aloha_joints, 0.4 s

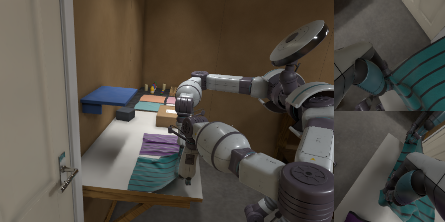R joints 113 33 -96 114 86 -69 -9, 566 9 926, 0 -38 -93, 1 93 -38, 0, tips 20 51 153, 30 60 154, 5 62 155. L joints 97 63 -79 126 78 -92 152, 565 218 922, 1 -57 -82, 0 -82 57, 0, tips 19 -50 153, 31 -60 154, 5 -63 156. Torso joints 451. Base. Camera 620 1102 1509, 4 -95 -32, -100 -7 7
[1.687, 1.102, -1.379, 2.200, 1.360, -1.600, 2.655, 0.00, 0.019, -0.050, 0.153, 0.031, -0.060, 0.154, 0.005, -0.063, 0.156, 1.968, 0.580, -1.678, 1.997, 1.505, -1.207, -0.149, 0.00, 0.020, 0.051, 0.153, 0.030, 0.060, 0.154, 0.005, 0.062, 0.155, 0.451, 0.000, 0.000, 0.000]

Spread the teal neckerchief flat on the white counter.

[1.669, 1.116, -1.384, 2.231, 1.345, -1.591, 2.673, 0.00, 0.025, -0.078, 0.141, 0.028, -0.042, 0.146, 0.007, -0.051, 0.149, 1.954, 0.587, -1.686, 2.033, 1.477, -1.200, -0.117, 0.00, 0.025, 0.080, 0.140, 0.029, 0.042, 0.145, 0.007, 0.051, 0.149, 0.451, 0.000, 0.000, 0.000]
